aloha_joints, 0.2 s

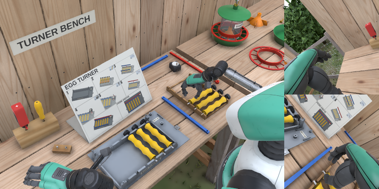R joints -23 49 31 112 59 -66 -6, 392 -469 114, 0 0 -100, 100 5 0, 37, tips 15 21 124, 24 72 126, 6 72 126, -10 40 66, -22 39 60. L joints 102 78 -97 124 -144 61 -109, 536 303 321, 42 8 -90, -89 -15 -43, 96, tips 15 12 123, 21 -106 124, 4 -106 125, -13 -107 122, -28 -104 102. Torso joints 356. Base. Camera 81 558 1123, 36 -62 -70, -86 -51 1
[1.780, 1.357, -1.690, 2.158, -2.506, 1.066, -1.906, 1.00, 0.015, 0.012, 0.123, 0.021, -0.106, 0.124, 0.004, -0.106, 0.125, -0.013, -0.107, 0.122, -0.028, -0.104, 0.102, -0.401, 0.847, 0.546, 1.947, 1.022, -1.145, -0.103, 0.38, 0.015, 0.021, 0.124, 0.024, 0.072, 0.126, 0.006, 0.072, 0.126, -0.010, 0.040, 0.066, -0.022, 0.039, 0.060, 0.356, 0.000, 0.000, 0.000]

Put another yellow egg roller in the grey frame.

[1.780, 1.357, -1.690, 2.157, -2.507, 1.067, -1.906, 1.00, 0.015, 0.012, 0.123, 0.021, -0.106, 0.124, 0.004, -0.106, 0.125, -0.013, -0.107, 0.122, -0.028, -0.104, 0.102, -0.421, 0.815, 0.615, 1.880, 0.948, -1.141, -0.031, 0.38, 0.015, 0.021, 0.124, 0.024, 0.072, 0.126, 0.006, 0.072, 0.126, -0.010, 0.040, 0.066, -0.021, 0.040, 0.059, 0.356, 0.000, 0.000, 0.000]
